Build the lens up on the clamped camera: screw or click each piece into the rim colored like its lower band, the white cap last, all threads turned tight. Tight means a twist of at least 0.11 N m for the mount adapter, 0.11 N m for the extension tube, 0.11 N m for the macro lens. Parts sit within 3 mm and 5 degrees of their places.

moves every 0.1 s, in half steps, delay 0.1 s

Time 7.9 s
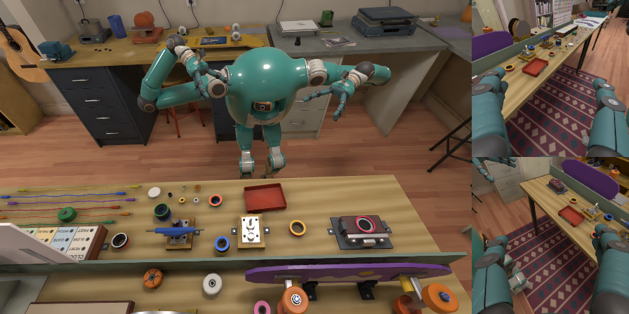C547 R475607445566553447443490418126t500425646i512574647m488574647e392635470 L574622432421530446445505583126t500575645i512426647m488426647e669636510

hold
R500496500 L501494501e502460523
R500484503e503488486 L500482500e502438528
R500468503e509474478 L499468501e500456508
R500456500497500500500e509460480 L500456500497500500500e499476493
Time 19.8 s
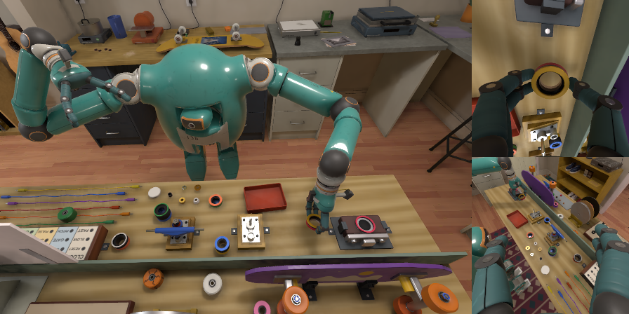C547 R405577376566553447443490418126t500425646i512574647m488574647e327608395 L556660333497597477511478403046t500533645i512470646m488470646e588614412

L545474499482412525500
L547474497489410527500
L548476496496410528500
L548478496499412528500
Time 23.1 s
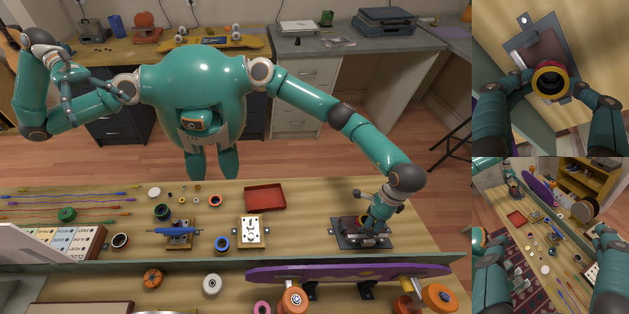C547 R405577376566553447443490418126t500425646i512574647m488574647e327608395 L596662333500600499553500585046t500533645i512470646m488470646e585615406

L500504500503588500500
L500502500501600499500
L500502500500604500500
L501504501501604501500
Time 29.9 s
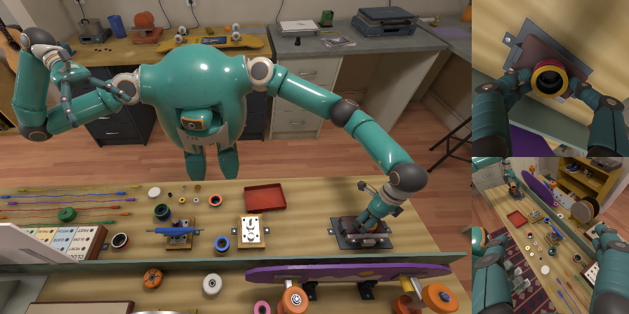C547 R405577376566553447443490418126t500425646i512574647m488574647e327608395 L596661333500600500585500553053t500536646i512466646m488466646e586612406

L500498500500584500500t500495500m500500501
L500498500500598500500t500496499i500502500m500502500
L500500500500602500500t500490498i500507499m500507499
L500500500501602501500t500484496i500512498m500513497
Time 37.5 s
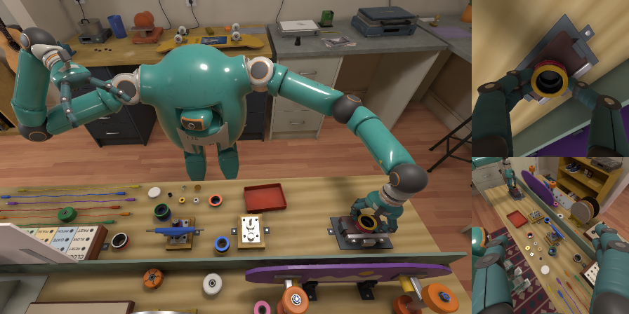C547 R405577375566553447443490418126t500425646i512574647m488574647e327608395 L596662332500600500564500423046t500532645i512468646m488469646e587608407

L503498503500570500500
L503500503500570500500
L503500503500570500500
L503498503500570500500
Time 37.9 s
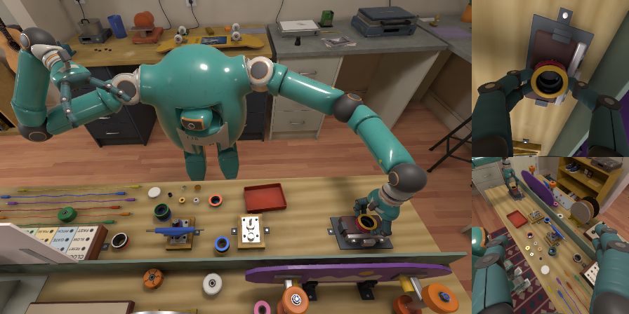C547 R405577375566553447443490418126t500425646i512574647m488574647e327608395 L596662332500600500516499401046t500532645i512468646m488469646e587607407

L503500503500570500500
L503500503501570499500
L504498502501570499500
L504498502501570501500
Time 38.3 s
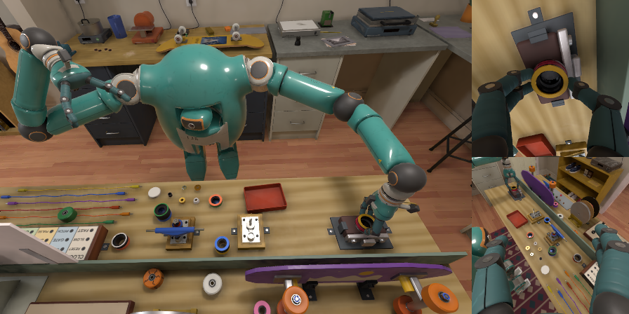C547 R405577375566553447443490418126t500425646i512574647m488574647e327608395 L596662333501600500464500407046t500532645i512468646m488469646e587606407

L504500502501570501500
L504500502500568500500
L504498502500568500500
L504498502500570500500
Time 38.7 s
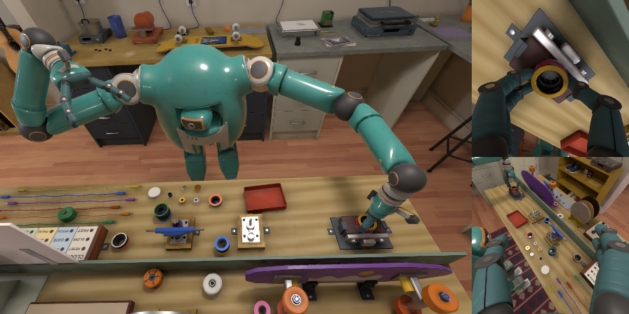C547 R405577376566553447443490418126t500425646i512574647m488574647e327608395 L596662333500600500422500438046t500532645i512469646m488469646e587605407

L504500502500570500500
L504500502500570500500
L504498502500570500500
L506498500500570500500
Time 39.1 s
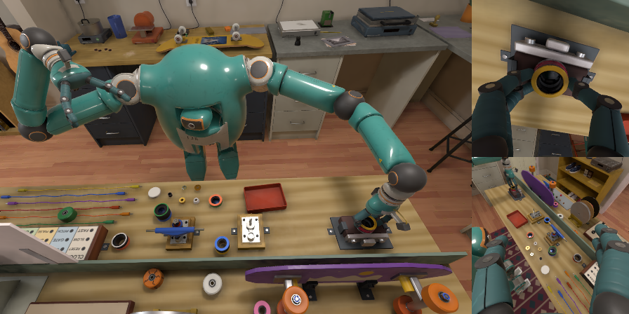C547 R405577376566553447443490418126t500425646i512574647m488574647e327608395 L596662333500600500401500486046t500532645i512469646m488469646e588605407

L504500499500570500500
L504498499500570500500
L503498500500570500500
L504500499500570500500
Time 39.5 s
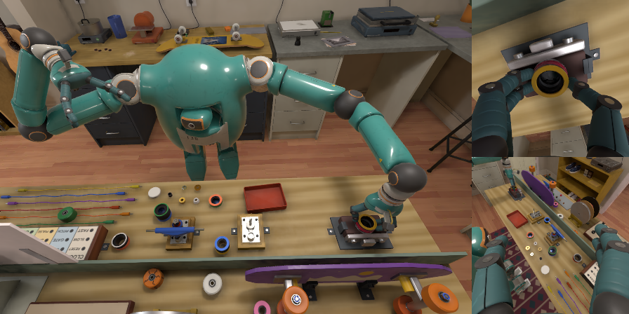C547 R405577376566553447443490418126t500425646i512574647m488574647e327608395 L596662333500600500408500538046t500533645i512469646m488469646e588604407

L504500499500570500500
L503498500500570500500
L503498500500570500500
L503500500500570500500
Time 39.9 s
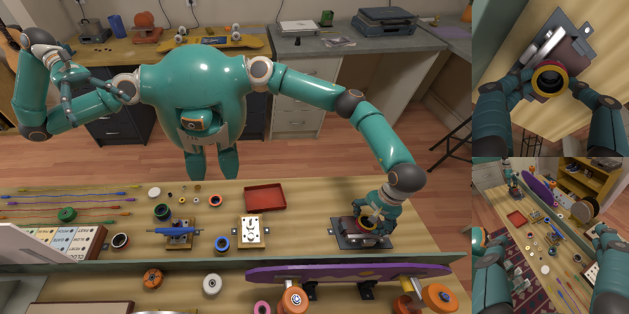C547 R405577376566553447443490418126t500425646i512574647m488574647e327608395 L596662333500600500440500580046t500533645i512469646m488469646e588603407

L503498500500564500500
L503498500500540500500
hold
hold
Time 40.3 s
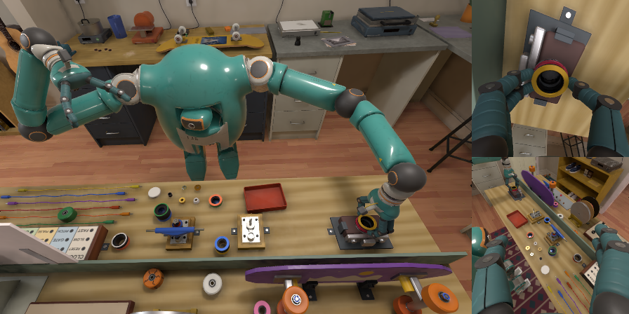C547 R405577376566553447443490418126t500425646i512574647m488574647e327608395 L596662333501600500474501596046t500533645i512469646m488469646e588603408

hold
Lt500491498i500506499m500506499
L501498499500496500500t500501500i500501500m500501500
Lt500502500i500499500m500499500
L501500499500494500500t500502500i500497500m500497500
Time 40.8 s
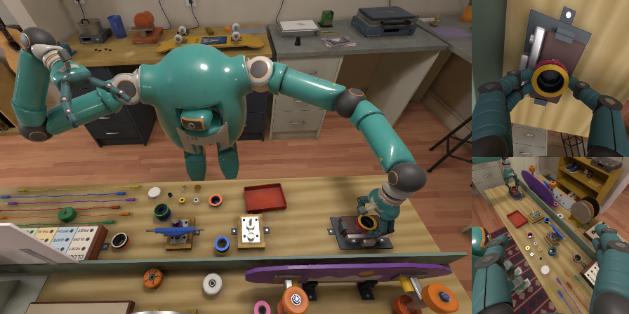C547 R405577376566553447443490418126t500425646i512574647m488574647e327608395 L596662333501600499473501596049t500535645i512468647m488469647e588603408

L500500500500488500500t500502500i500496500m500496500
L500498500500476500500t500504500i500494500m500494500
L500498500500442500500t500505500m500495500
L500500500500408500500t500503500i500497500m500496500e499510499
